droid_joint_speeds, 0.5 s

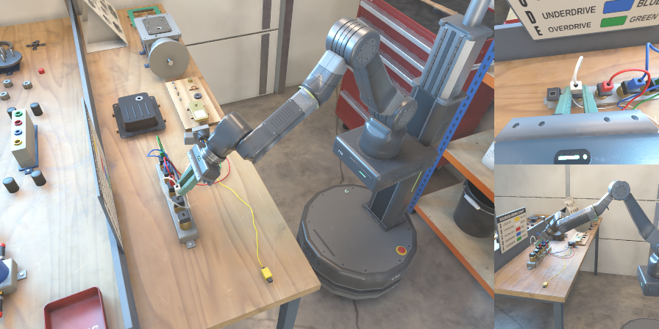R joints -7 48 67 -24 23 32, 823 -1 130, 69 -7 -72, -12 -99 -1, 19. Torso joints 403. Base. Camera 993 684 932, -33 -61 -72, -88 47 1

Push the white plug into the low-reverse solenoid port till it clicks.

[0.01, 0.02, 0.02, -0.09, -0.07, 0.06, 1.00, 0.000, 0.000, 0.000, 0.000]
